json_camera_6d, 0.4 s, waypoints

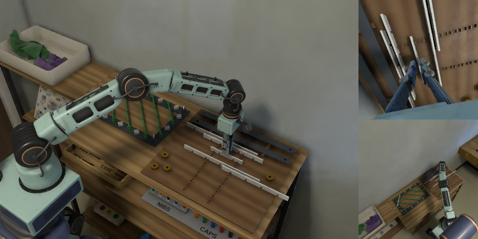R 188 112 1487, 0 74 67, -56 56 -61, 12. Base. Camera 1147, 0 -74 -67
{"arm": {"position": [0.188, 0.112, 1.487], "rotation": [0.830, 0.376, -0.413, -0.558, 0.561, -0.611], "gripper": 0.012}, "base": [0.000, 0.000, 0.000]}

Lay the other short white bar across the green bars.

{"arm": {"position": [0.188, 0.127, 1.500], "rotation": [0.832, 0.373, -0.410, -0.555, 0.562, -0.614], "gripper": 0.012}, "base": [0.000, 0.000, 0.000]}
